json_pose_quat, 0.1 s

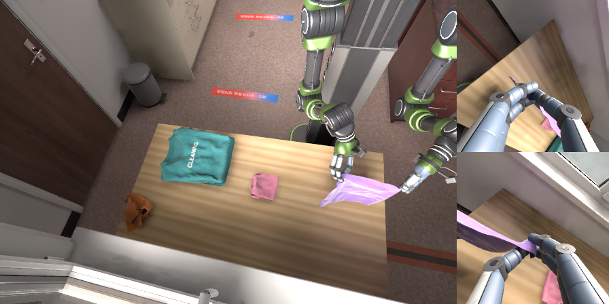R 522 -62 1078, 77 0 -64, 40 -79 48, 0, tips 0 -6 146, 12 1 147, -12 3 147. L 523 159 1076, 42 -20 -88, 64 -62 45, 0, tips 0 4 146, 12 -1 146, -12 -2 147. Base. Camera 923 -285 2022, -41 -20 -89, -22 97 -11
{"right": {"position": [0.522, -0.062, 1.078], "rotation": [0.139, 0.856, 0.296, 0.400], "gripper": 0.000, "thumb": [0.000, -0.006, 0.146], "index": [0.012, 0.001, 0.147], "middle": [-0.012, 0.003, 0.147]}, "left": {"position": [0.523, 0.159, 1.076], "rotation": [0.183, 0.887, 0.396, 0.155], "gripper": 0.000, "thumb": [0.000, 0.004, 0.146], "index": [0.012, -0.001, 0.146], "middle": [-0.012, -0.002, 0.147]}, "base": [0.000, 0.000, 0.000]}

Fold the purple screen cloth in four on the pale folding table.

{"right": {"position": [0.523, -0.063, 1.078], "rotation": [0.138, 0.856, 0.296, 0.400], "thumb": [0.000, 0.007, 0.140], "index": [0.012, -0.008, 0.142], "middle": [-0.012, -0.007, 0.142]}, "left": {"position": [0.525, 0.157, 1.076], "rotation": [0.182, 0.887, 0.396, 0.155], "thumb": [0.000, -0.008, 0.140], "index": [0.012, 0.008, 0.142], "middle": [-0.012, 0.008, 0.142]}, "base": [-0.012, 0.041, -0.001]}
